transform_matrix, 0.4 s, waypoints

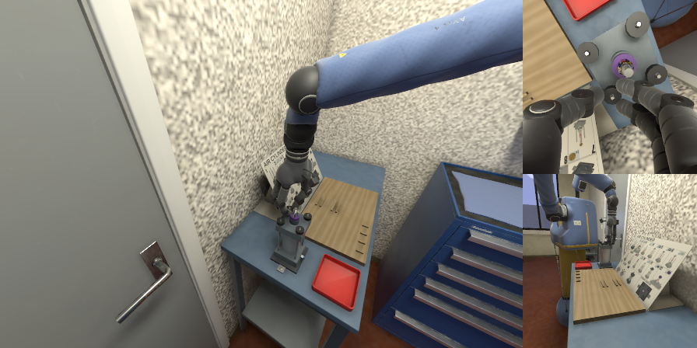R 600 11 197, 0 0 -100, -61 79 0, 14, tips 0 -19 177, 15 17 179, -15 19 179. Base. Camera 143 14 619, 81 17 -56, 20 -98 0
matrix: -0.790 -0.613 0.005 0.600 -0.613 0.790 0.001 0.011 -0.004 -0.002 -1.000 0.197; gripper: 0.014; thumb: 0.000 -0.019 0.177; index: 0.015 0.017 0.179; middle: -0.015 0.019 0.179
base: 0.000 0.000 0.000

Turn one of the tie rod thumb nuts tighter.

matrix: -0.853 -0.522 0.003 0.600 -0.522 0.853 0.001 0.012 -0.003 -0.001 -1.000 0.197; gripper: 0.000; thumb: 0.000 0.011 0.163; index: 0.015 -0.004 0.169; middle: -0.015 -0.006 0.169
